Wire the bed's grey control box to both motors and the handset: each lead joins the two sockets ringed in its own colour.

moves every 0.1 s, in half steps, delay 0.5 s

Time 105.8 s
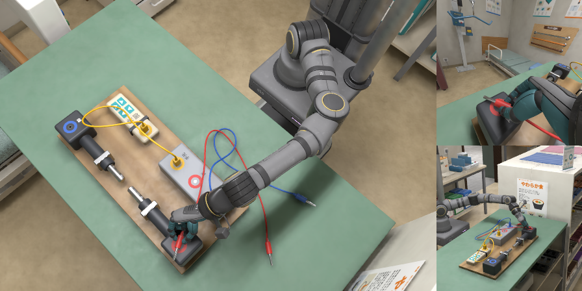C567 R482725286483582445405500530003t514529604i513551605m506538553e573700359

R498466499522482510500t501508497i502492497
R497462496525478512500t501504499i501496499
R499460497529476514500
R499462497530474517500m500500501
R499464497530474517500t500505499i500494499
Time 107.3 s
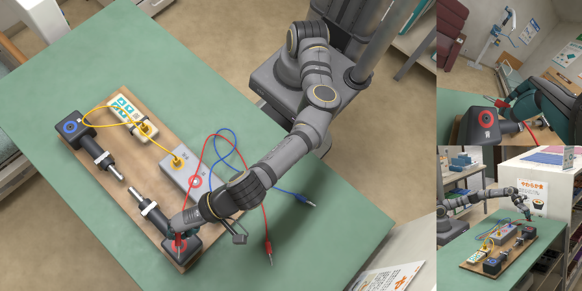C567 R482710285476595481405473485004t513528604i513551605m506538553e565693360

R500488496532476516500
R500488496532476516500
R500490496532476517500
R502492496532476517500
R502496496533476518500
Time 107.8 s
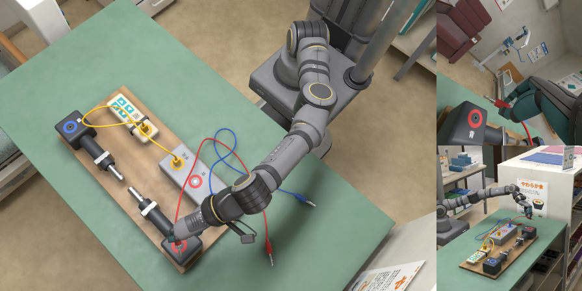C567 R483706284464593499415467459004t513528604i513551605m506538553e563692361

R502498496534478517500
R502502496534478517500
R502504496534478517500
R502510496534478517500e504516495
R502516496534478517500
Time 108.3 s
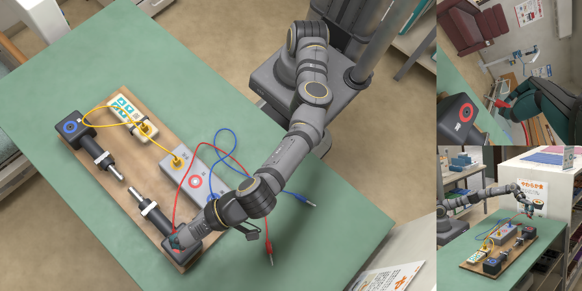C567 R482704283451586514429470436004t513528604i513551605m506538553e560692361

R501522498533480514500
R501526498531482513500
R500528500526484510500
R500530500520488510500
R499524502514492507500
